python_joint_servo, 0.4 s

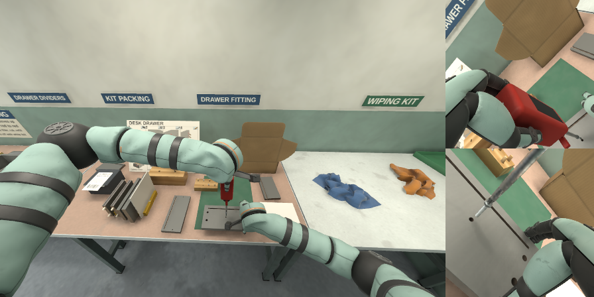R joints 41 29 -56 106 43 -102 100, 457 -70 37, 0 -2 -100, 100 1 0, 81, tips 13 -17 100, 18 92 102, 4 91 105. L joints 98 38 -80 113 92 -103 131, 455 0 253, -1 -1 -100, -100 0 1, 35, tips 12 -15 105, 17 -62 105, 3 -63 105. Torso joints 290. Base. Camera 126 3 631, 81 3 -59, 3 -100 0
right.servo_j([0.709, 0.510, -0.982, 1.856, 0.756, -1.784, 1.742])
right.gripper.move(0.081)
right.move_thumb(0.013, -0.017, 0.100)
right.move_index(0.018, 0.092, 0.102)
right.move_middle(0.004, 0.091, 0.105)
left.servo_j([1.705, 0.672, -1.394, 1.973, 1.604, -1.802, 2.281])
left.gripper.move(0.035)
left.move_thumb(0.012, -0.015, 0.105)
left.move_index(0.017, -0.062, 0.105)
left.move_middle(0.003, -0.063, 0.105)
torso.move(0.290)
base.move(0.000, 0.000, 0.000)

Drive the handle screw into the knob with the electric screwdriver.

right.servo_j([0.714, 0.507, -0.981, 1.847, 0.758, -1.781, 1.738])
right.move_thumb(0.011, 0.000, 0.105)
right.move_index(0.017, 0.076, 0.106)
right.move_middle(0.004, 0.077, 0.107)
left.servo_j([1.705, 0.672, -1.393, 1.970, 1.604, -1.801, 2.278])
left.gripper.move(0.020)
left.move_thumb(0.018, -0.059, 0.084)
left.move_index(0.017, -0.029, 0.091)
left.move_middle(0.004, -0.047, 0.100)
